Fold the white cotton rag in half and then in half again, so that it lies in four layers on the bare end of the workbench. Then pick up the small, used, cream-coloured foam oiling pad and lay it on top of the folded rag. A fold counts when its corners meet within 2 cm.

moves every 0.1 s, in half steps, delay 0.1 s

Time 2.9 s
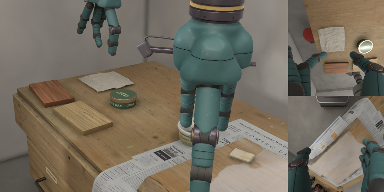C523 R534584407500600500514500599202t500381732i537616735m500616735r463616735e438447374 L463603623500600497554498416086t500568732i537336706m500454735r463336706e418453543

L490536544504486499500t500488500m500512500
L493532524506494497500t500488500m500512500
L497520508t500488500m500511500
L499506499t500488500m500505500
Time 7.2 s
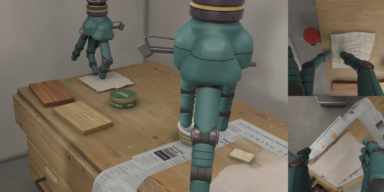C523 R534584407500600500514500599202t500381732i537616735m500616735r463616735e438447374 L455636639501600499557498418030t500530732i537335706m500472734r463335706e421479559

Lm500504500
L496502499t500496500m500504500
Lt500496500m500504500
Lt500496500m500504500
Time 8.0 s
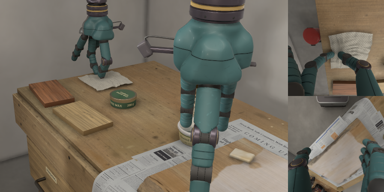C523 R534584407500600500514500599202t500381732i537616735m500616735r463616735e438447374 L455636639501600499557498418011t500521731i537335706m500482734r463335706e421479559

Lt500497501m500504500
L496504499t500497501m500504500
Lt500502500m500504500
L496502499t500503500m500504500
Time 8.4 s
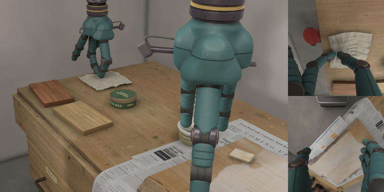C523 R534584407500600500514500599202t500381732i537616735m500616735r463616735e438447374 L455636639501600499557498418003t500518731i537335706m500487734r463335706e421479559

Lm500505500
L497502497
Lm500505500
Lt500499500i500501500m500504499r500501500
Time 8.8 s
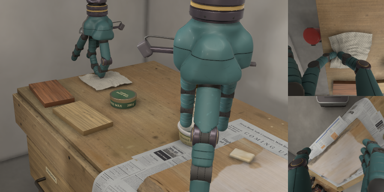C523 R534584407500600500514500599202t500381732i537616735m500616735r463616735e438447374 L455636639501600499557499418000t500520731i537335706m500492734r463335706e421479559

Lt500492498i500505504m500513494r500505504
Lt500485495i500510508m500522489r500510508
Lt500484494i500510508m500525487r500510508
Li500510508r500510508
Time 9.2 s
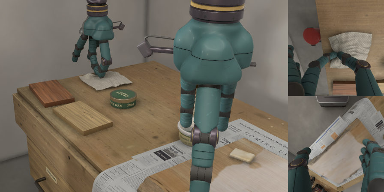C523 R534584407500600500514500599202t500381732i537616735m500616735r463616735e438447374 L455636639501600499557499418000t500519731i537345714m500493734r463345714e421479559

Lt500484494i500510507r500510507
Li500511507r500511507
Li500511507r500511507
Li500511507r500511507
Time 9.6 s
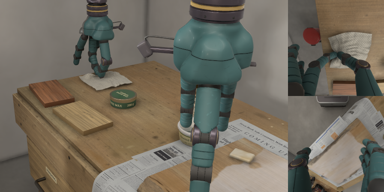C523 R534584407500600500514500599202t500381732i537616735m500616735r463616735e438447374 L455636639501600499557498418000t500518731i537358722m500493734r463358722e421479559

Li500511506r500511506
L499492496500500500500i500511506r500511506
L499486493i500510505r500510505
L500478492t500484493i500508504r500508504
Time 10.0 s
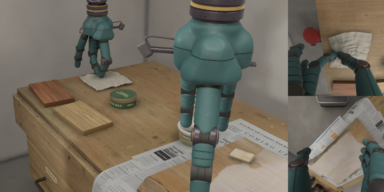C523 R534584407500600500514500599202t500381732i537616735m500616735r463616735e438447374 L455636639501600498557498418000t500518731i537371730m500493734r463371730e421478559

L501472490
L503470492
L503470492
L500476494
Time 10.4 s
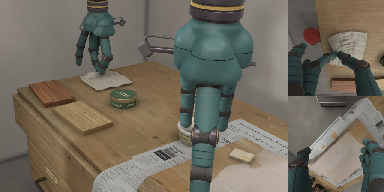C523 R534584407500600500514500599202t500381732i537616735m500616735r463616735e438447374 L456631637501600499557499418000t500518731i537375732m500493734r463375732e420475557

hold
L497496497500500500500
hold
hold
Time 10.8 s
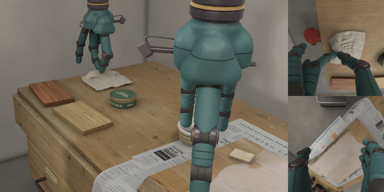C523 R534584407500600500514500599202t500381732i537616735m500616735r463616735e438447374 L456630637501600499557499418000t500518731i537375732m500493734r463375732e420473556

hold
L506480486
L517468472
L526466461
L527480454
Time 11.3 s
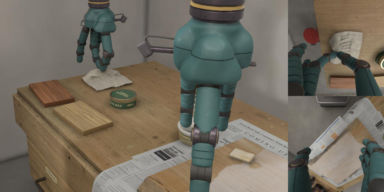C523 R534584407500600500514500599202t500381732i537616735m500616735r463616735e438447374 L458627635501600499557499418000t500518731i537375732m500493734r463375732e421470554

L532496449
L533506451
L527516456
L523522463
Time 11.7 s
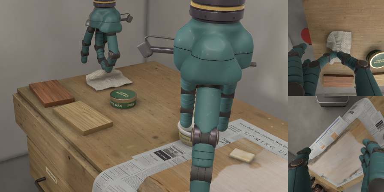C523 R534584407500600500514500599202t500381732i537616735m500616735r463616735e438447374 L465626624501600499557499418000t500518731i537375732m500493734r463375732e424465549

L512526475
L506522486
L500512494
hold
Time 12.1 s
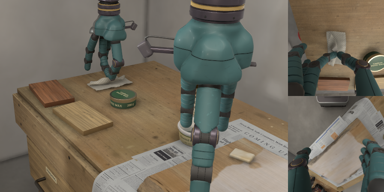C523 R534584407500600500514500599202t500381732i537616735m500616735r463616735e438447374 L469632619500600499557499418000t500518731i537376732m500493734r463376732e428468548

hold
hold
hold
hold
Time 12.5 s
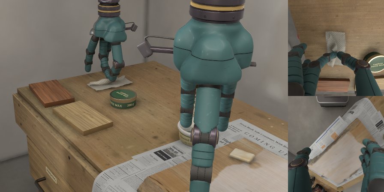C523 R534584407500600500514500599202t500381732i537616735m500616735r463616735e438447374 L469632619501600499557499418000t500518731i537376732m500493734r463376732e428468548

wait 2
L501494490
L507494485
L506494486
L501496493
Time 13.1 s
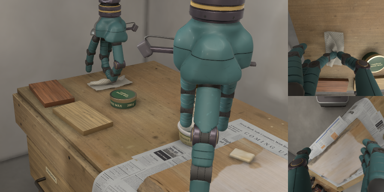C523 R534584407500600500514500599202t500381732i537616735m500616735r463616735e438447374 L470632617501600499557499418000t500518731i537376732m500493734r463376732e428467547

hold
hold
L497496497
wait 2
L499496496
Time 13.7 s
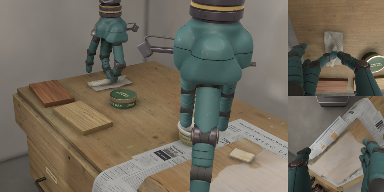C523 R534584407500600500514500599202t500381732i537616735m500616735r463616735e438447374 L470632617501600499557499418000t500518731i537376732m500493734r463376732e428467547

hold
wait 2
Lt500487494i500496498m500522488r500496498
Lt500498498i500481490m500503495r500481490
Lt500512500i500478488m500483499r500478488
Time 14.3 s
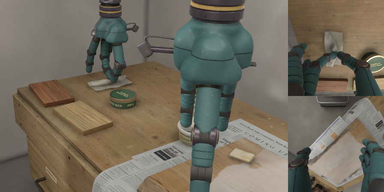C523 R534584407500600500514500599202t500381732i537616735m500616735r463616735e438447374 L470632617501600499557499418000t500518731i537373731m500493734r463373731e428467547

Lt500516501i500473483m500476501r500473483
Lt500516502i500479485m500476503r500479485
Lt500509501i500484487m500488501r500484487
Lt500503500
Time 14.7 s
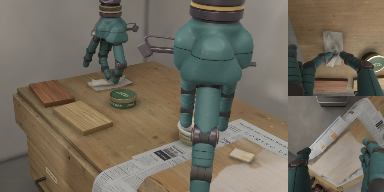C523 R534584407500600500514500599202t500381732i537616735m500616735r463616735e438447374 L470632617501600499557499418031t500531732i537344714m500472734r463344714e428467547

hold
L497486497
L497472497
L499456499
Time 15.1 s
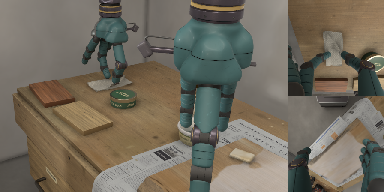C523 R534584407500600500514500599202t500381732i537616735m500616735r463616735e438447374 L470632616501600499557499418038t500534732i537336707m500468734r463336707e428467547

L499446499
L497450500500508500500t500496500m500504500
L497468500500524500500t500496499i500502502m500506498r500502502
L499482499499536501500t500499500i500499500m500501500r500499500
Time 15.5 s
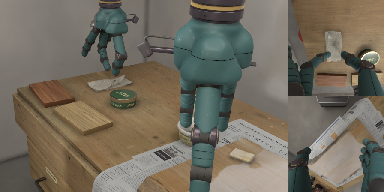C523 R534584407500600500514500599202t500381732i537616735m500616735r463616735e438447374 L470621617501600500553499415034t500532732i537336707m500470734r463336707e425460544

L499488499499538501500t500499500i500500501m500502500r500500501
L499488501500536500500t500492498i500505504m500511497r500505504
L497486500500536500500t500500501i500501500m500500501r500501500
L497484500500538500500t500494499i500503503m500508498r500503503
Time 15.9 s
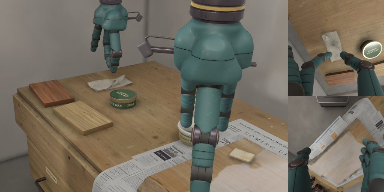C523 R534584407500600500514500599202t500381732i537616735m500616735r463616735e438447374 L470620617500600499527499404023t500528731i537339710m500477732r463339710e423459546

L499484499500538500500t500503501i500496497m500495502r500496497
L499488499500536500500
L500488500500536500500t500503501
L499488501500536500500
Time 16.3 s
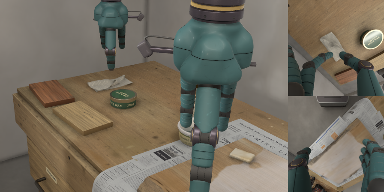C523 R534584407500600500514500599202t500381732i537616735m500616735r463616735e438447374 L471618617500600499502499400026t500529731i537337707m500475734r463337708e421459546

L500488503500536500500
L500488503500536500500
L501486504500536500500
L500488506500536500500
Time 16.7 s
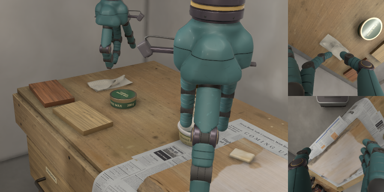C523 R534584407500600500514500599202t500381732i537616735m500616735r463616735e438447374 L471616618500600499470499405029t500530732i537336707m500473734r463336707e418458548

L501490504500536500500
L501490504500536500500
L501490504500536500500
L501492507500536500500
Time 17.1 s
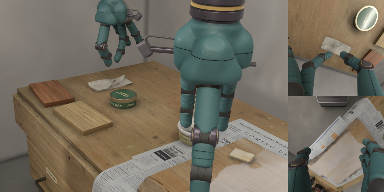C523 R534584407500600500514500599202t500381732i537616735m500616735r463616735e438447374 L472615619500600499448499415029t500530732i537336707m500473734r463336707e417459549

L503494506500536500500
L500494506500536500500
L500494503501536499500
L500494503501528499500
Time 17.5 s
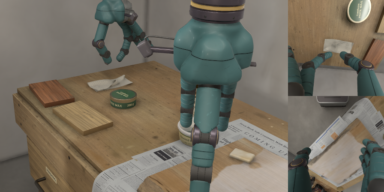C523 R534584407500600500514500599202t500381732i537616735m500616735r463616735e438447374 L473614621499600499424498436029t500530732i537336707m500473734r463336707e415460552

hold
hold
hold
hold
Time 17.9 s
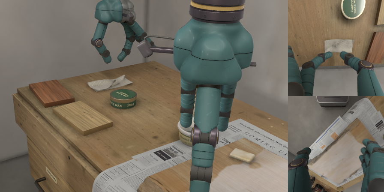C523 R534584407500600500514500599202t500381732i537616735m500616735r463616735e438447374 L473614621499600499418499443029t500530732i537336707m500473734r463336707e415461552

L499502499501500499500t500503500m500497500
L500510500503502497500t500509500m500491500
L501518501503502497500t500514500m500486500
L504524504503500497500t500517500m500483500
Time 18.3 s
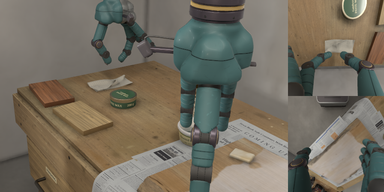C523 R534584407500600500514500599202t500381732i537616735m500616735r463616735e438447374 L473615622500600500418500443036t500533732i537336707m500469734r463336707e415461552

L506528506503500494500t500513500
L504526504503500494500
L504524504504500496500
L506524503504500496500
